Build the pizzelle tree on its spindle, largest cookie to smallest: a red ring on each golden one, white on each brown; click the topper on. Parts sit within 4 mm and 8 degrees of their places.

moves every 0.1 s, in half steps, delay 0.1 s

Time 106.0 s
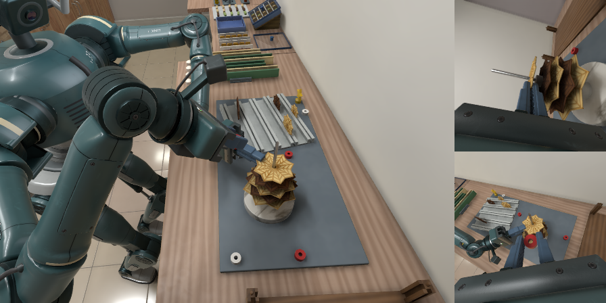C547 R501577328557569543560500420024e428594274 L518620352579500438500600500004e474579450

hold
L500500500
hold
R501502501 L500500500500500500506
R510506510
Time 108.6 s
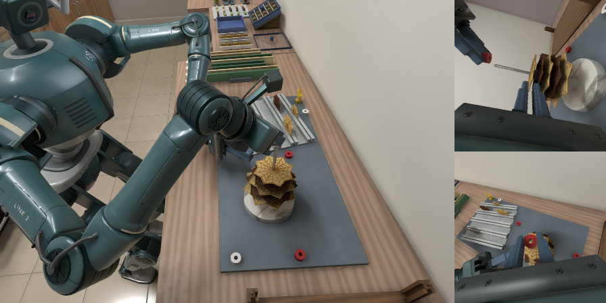C547 R522591343557569543560500420024e440598287 L511621357579500438500600500009e473580454

R510504507
R509504508
R506504508
R506506506
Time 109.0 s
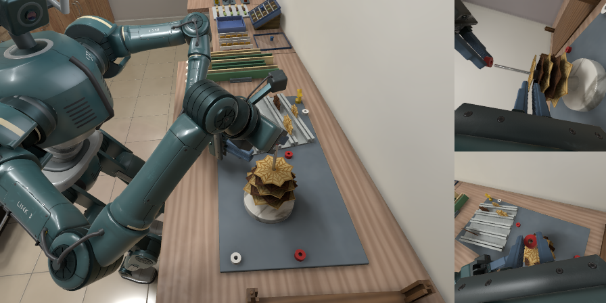C547 R524592345557569543560500420024e441598288 L511621357579500438500600500009e473580454

R507508504
R504510501
R501510501
R500512500
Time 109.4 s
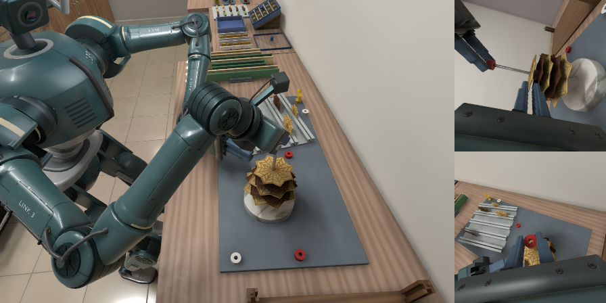C547 R525594345557569543560500420024e442599289 L512621357579500438500600500009e473580454

R500512500
hold
hold
hold
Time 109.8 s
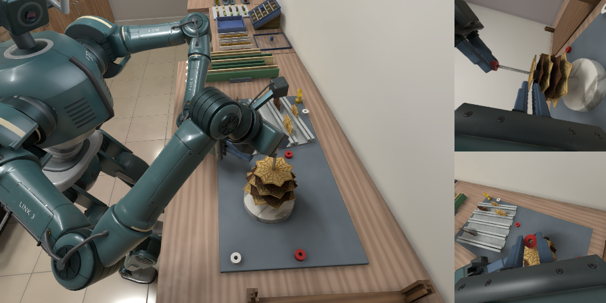C547 R525596345557569543560500420024e441600289 L512621357579500438500600500009e473580454

R500514500
R500532500
R500556500
R499568501
R500572500
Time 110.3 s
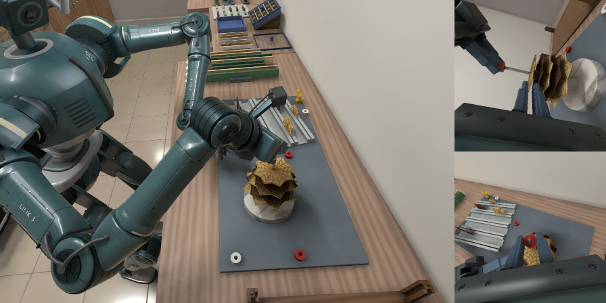C547 R525604345557569543560500420024e439606287 L511621357579500438500600500009e473580454

R500562500
R500546500
R500530500
R500516500
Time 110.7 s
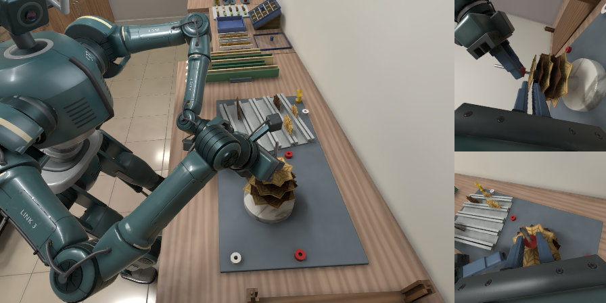C547 R525615345558569543560500420024e436610286 L512621357579500438500600500009e473580454

hold
hold
hold
R500500500500500500511 L500502511501498504515
R499498499 L500502525504494513500
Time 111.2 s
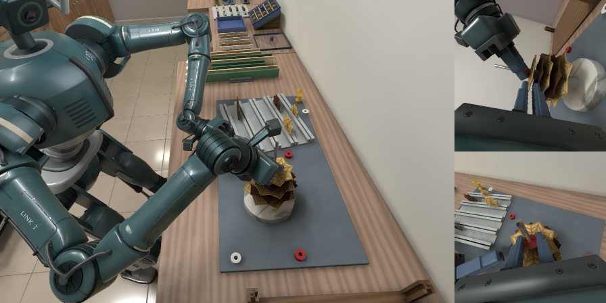C547 R525617345558569543560500420024e436611286 L512621357579500438500600500009e473580454

R489492492 L499502544506492523500
R474484481 L499504555507490530500e488458544
R457476464 L499506564509488534500
R444476448 L498508565509488537500
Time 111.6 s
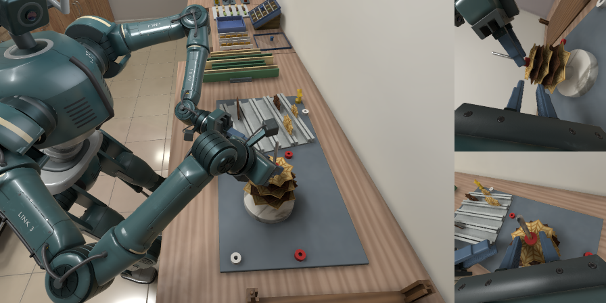C547 R522616344558569543560500420035e434611284 L512621366581514443485599503024e472575461

R438494434500502500500 L497506567510488538500
R440518427501504501500 L497506567510488538500
R445540424501506501500 L497506567510486535500e471446541
R451552424500506500500 L497508569510486535500e468444536
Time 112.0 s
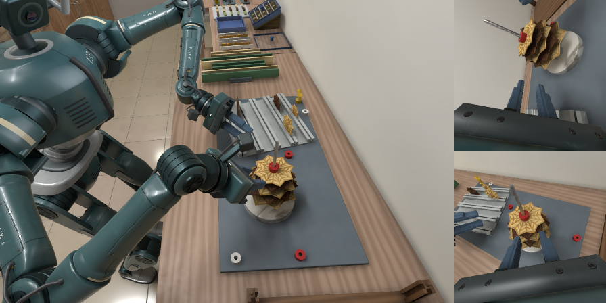C547 R510614331558569542559500419035e421610273 L511623380578539452459591508024e467565472

R454560427500506500500 L495506568510486538500e467452537
R457562427 L495506568510486538500e468472541
R458564428499504501500 L495506568509488537500e468482544
R459564430500504500500 L495506568509488537500e471492544
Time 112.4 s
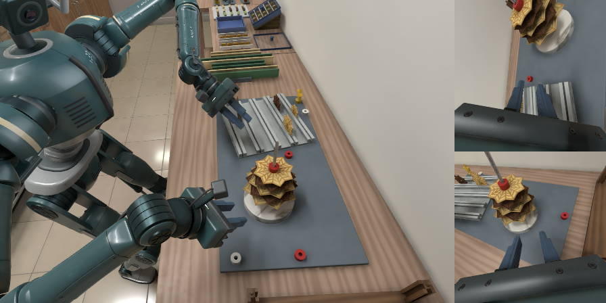C547 R499627314560569540555500417035e397609263 L510624396567565465433574508024e459555483

R464564434500504500500 L494504569509486537500e474498541
R469562440 L494504569509486537500e479510538
R485552463 L492504568512486537500e482510533
R500538486 L491506569512488537500e485506524
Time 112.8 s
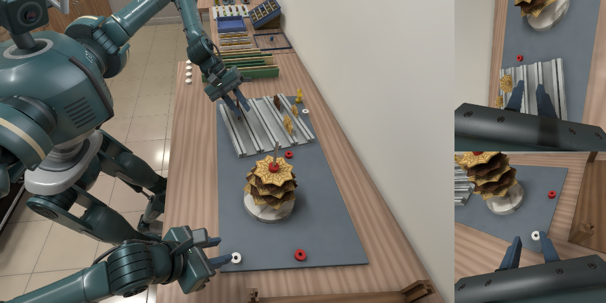C547 R491640301561569538554500416035e386604260 L509625410551582475416554505024e454556491

R506522497 L491504567509488537500e486504520
L491504567509486537500e489502514
L491504567510488538500e493504510
L491504567510488538500e496504507
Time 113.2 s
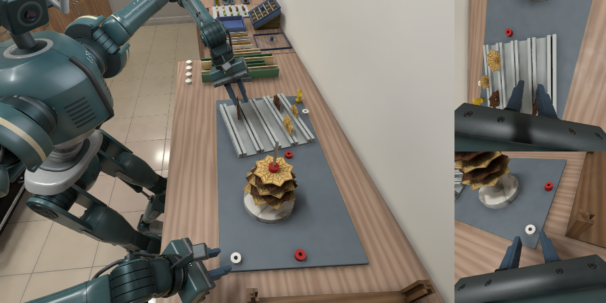C547 R492644300561569538554500416035e386606260 L507626423532593483405532501024e452557494

L490506565510488535500
L490510562510488532500
L492518545507490524500
L496524527504494515500
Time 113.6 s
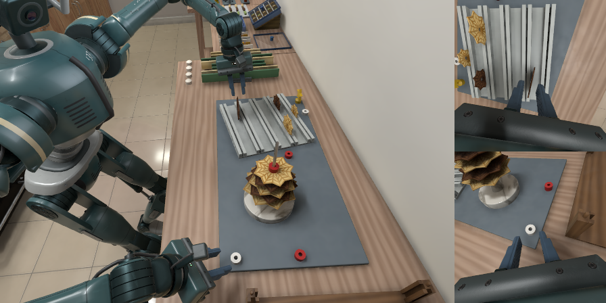C547 R492644300561569538554500416035e386606260 L504627438505600493400505493024e451559496

L499518513
hold
L500500500500500500500
hold
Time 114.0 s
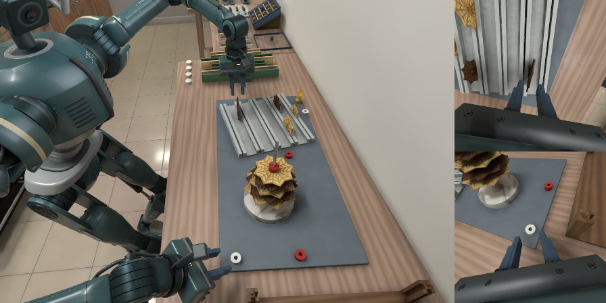C547 R492644300561569538554500416035e386606260 L504630440501600494400500491024e452560496

R501502501 L500502500
R509510508 L499520499
R517522514 L499536496
R527532518 L500546497e511526500
R531536522 L499544499e510528501
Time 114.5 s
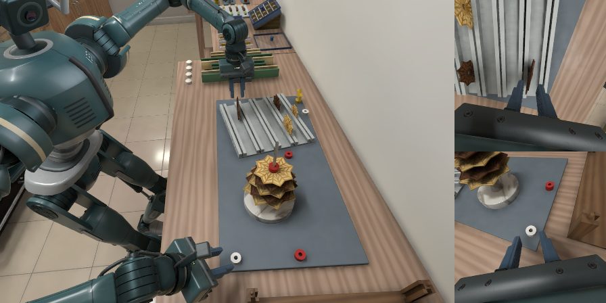C547 R494646301561569538554500416035e388608261 L504634440501600494400500491024e453562496

R530532521 L500528500e504520504
R523526517
R513514507500502500500
R504506501
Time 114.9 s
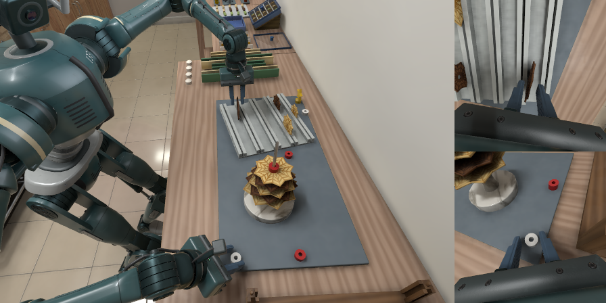C547 R500653305561569539554500416035e394615264 L504640440501600494400500491024e454566496

hold
R500500500500500500487 L500500500500502500482
hold
L500500500500500500500
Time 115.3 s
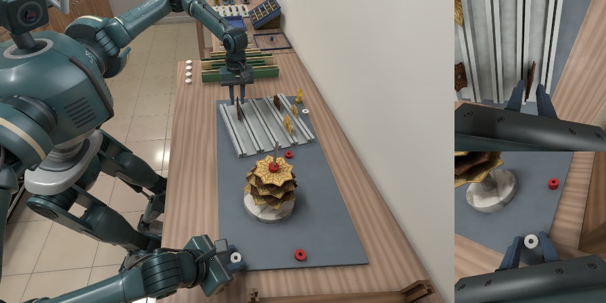C547 R501654305561570538553500415033e395616265 L504640440501600494400500492023e454566496

hold
R500500500500500500497
hold
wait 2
R489488494 L500480500
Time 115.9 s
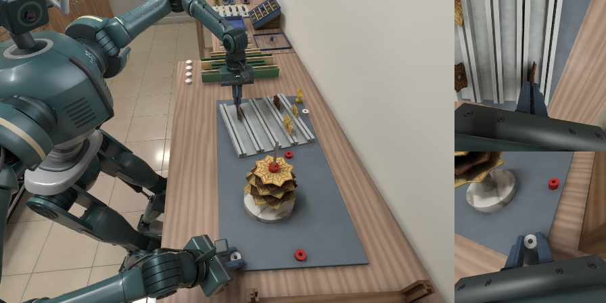C547 R501654305561570538553500415023e395616265 L504640440501600494400500492004e454566496

R480474489 L500460497
R479448493500498500500 L501440482497504489500
R485426507500496500500 L502432466495508479500
R492406520500496500500 L504434450493510470500e484470502
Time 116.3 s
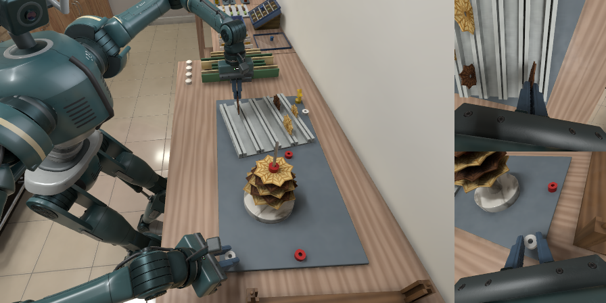C547 R497646304561570539554500416023e392612263 L504631437506600493400505494004e453564497

R496402527500496500500 L503444445491512466500e486472500
R503402531500494500500 L503454442490512465500e489478500
R506402534500494500500 L503456442490512465500
R506402534500494500500 L503456442490512465500
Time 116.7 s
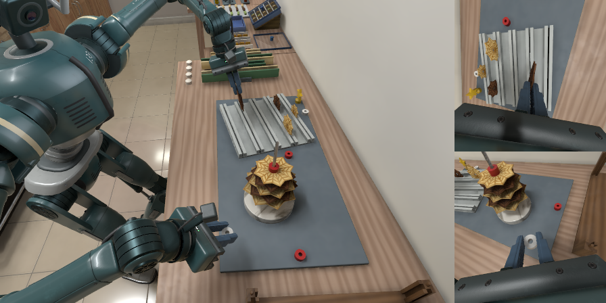C547 R497626310559570541557500418023e396608262 L505619426528595485404529500004e450558497

R505402535 L503454442490514465500
R508404535500496500500 L503456442491514466500
R509402537 L505456441490512465500
R510404535500498500500 L505458438490512465500
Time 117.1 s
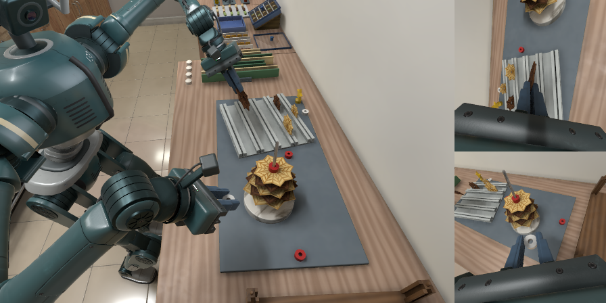C547 R498605318558570542559500419023e407605264 L506610413549583475415552507004e449555496

R512404537500498500500 L506460436490512465500e510482476
R512408537 L509462431491512466500
R510416532 L510466429492512465500
R509436525 L513470426491512463500
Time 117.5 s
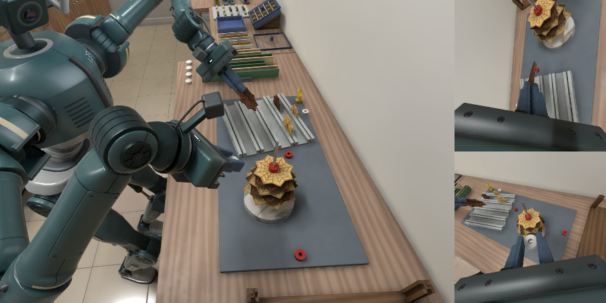C547 R500585325557570543560500420023e421598270 L508601399566566465432573509004e451552491

R507456518 L515470425490512465500
R504478510 L517472422490514465500
L520474419490514465500e535516450
L521478415491512463500e537520441
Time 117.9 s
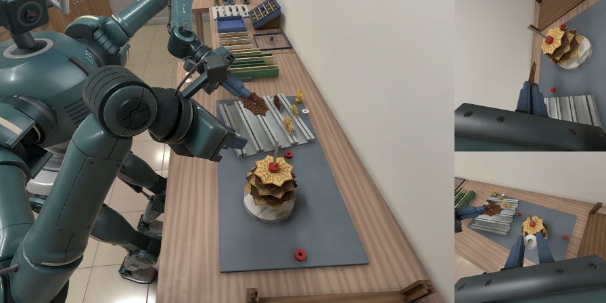C547 R501577328557570543560500420023e428593274 L511596383577545455454588509004e458553482

L521478412491512463500e539528437
L521482412490512465500e539538434
L523486413490512465500e534540436
L523492413490512465500e532548433
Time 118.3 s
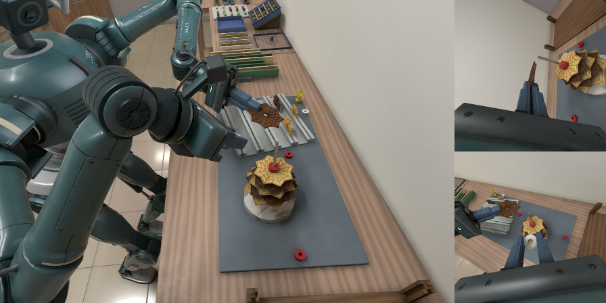C547 R501577328558570543560500420023e428593274 L516591365581521445478597505004e466559469

L522498420491512466500e526550439
L515510442494508475500
L509522467497504486500
L503518489
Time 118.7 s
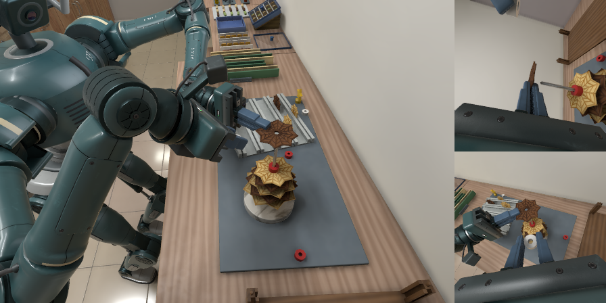C547 R502578328558570543560500420023e428593274 L519592350579501439499600501004e471568456

L501506499
hold
hold
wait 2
L501500501
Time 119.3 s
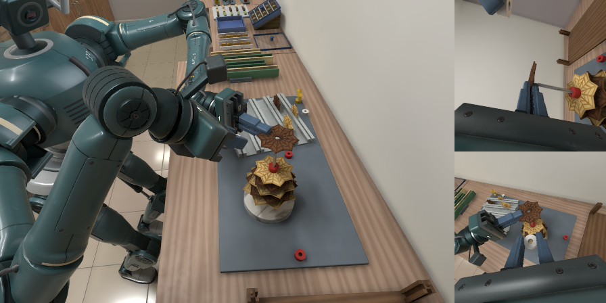C547 R501578328558569543560500420023e428593274 L520594349579500439500600500004e472571454

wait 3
L501502501
L501506501
L503508503
L503508503
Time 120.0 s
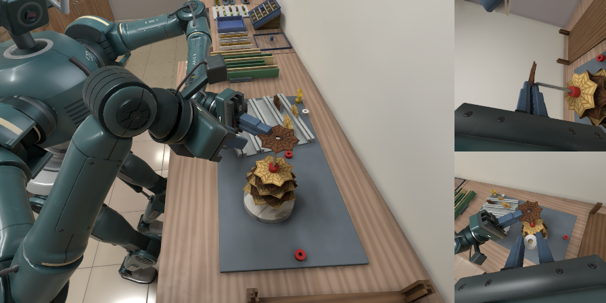C547 R501578328558569543560500420023e428593274 L520595350579500439500600500004e472571455

L501508504
L500510503
L501512501
L500510500
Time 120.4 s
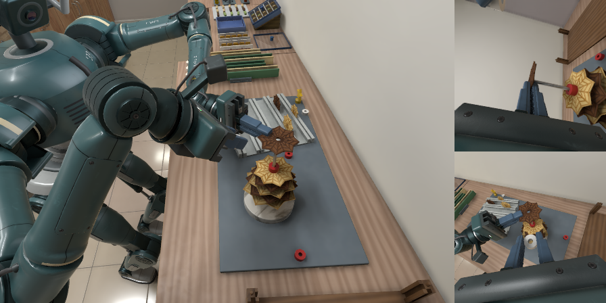C547 R501578328558569543560500420023e428593274 L520596350579500439500600500004e472573455

L500510500
L499510499
L500508500
hold
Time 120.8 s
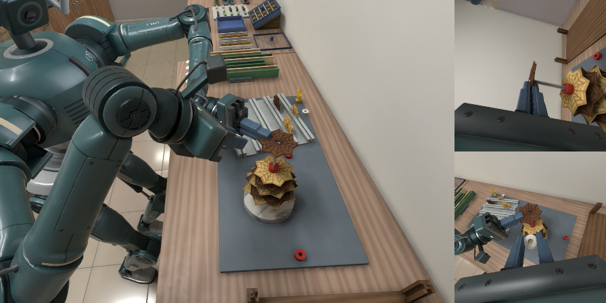C547 R501578328558569543560500420023e428593274 L520599350579500439500600500004e473574455

hold
L500514500
L500528500
R500500500 L501548499e504530493
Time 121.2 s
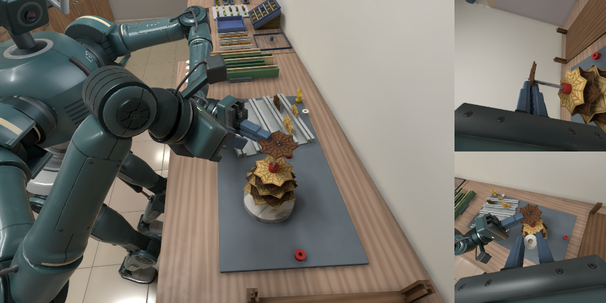C547 R501578328558569543560500420023e428593274 L520601350579500439500600500004e473575455

L501558499e504536490
L501560501e503536494
L501552501e503536494
L500540500e503530494
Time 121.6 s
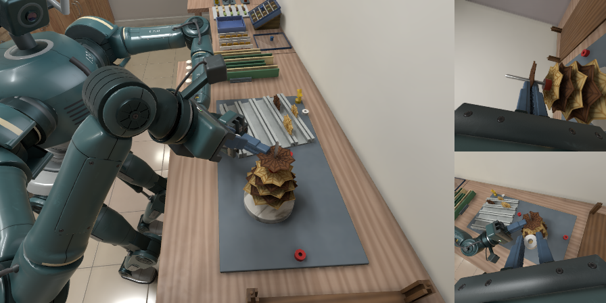C547 R501578328558569543560500420023e428593274 L521612350579500439500600500004e474582454

L500526500e500516494
L500516500500500500500
hold
hold
